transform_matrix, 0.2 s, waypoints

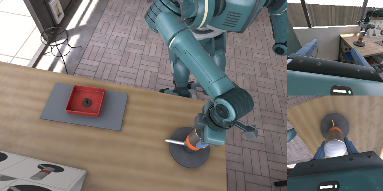R 528 -396 948, -1 -1 -100, 87 -49 0, 56. L 423 183 1066, 72 -69 -7, -69 -69 -22, 110. Base. Camera 636 -658 1504, -46 21 -86, 32 95 6
right matrix: 0.491 0.871 -0.005 0.528 0.871 -0.491 -0.012 -0.396 -0.013 0.001 -1.000 0.948; gripper: 0.056
left matrix: -0.102 -0.690 0.717 0.423 -0.203 -0.691 -0.694 0.183 0.974 -0.216 -0.069 1.066; gripper: 0.110
base: 0.000 0.000 0.000

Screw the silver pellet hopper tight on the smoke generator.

right matrix: 0.852 0.524 0.010 0.530 0.524 -0.852 -0.008 -0.396 0.004 0.011 -1.000 0.948; gripper: 0.046
left matrix: -0.101 -0.690 0.717 0.423 -0.203 -0.691 -0.694 0.183 0.974 -0.215 -0.070 1.065
